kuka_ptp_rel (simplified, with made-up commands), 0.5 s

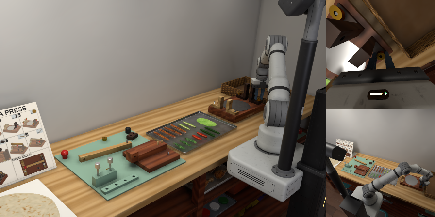R joints 52 52 73 0 55 166, 470 -524 85, 0 -1 -100, -61 -79 0, 23. Torso joints 560. Base. Camera -616 1355 890, 66 -64 -40, -69 -73 4

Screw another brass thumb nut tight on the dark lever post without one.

PTP_REL {A1 0.01, A2 -0.27, A3 0.23, A4 0.03, A5 0.07, A6 -23.44}
GRIP(33.1)
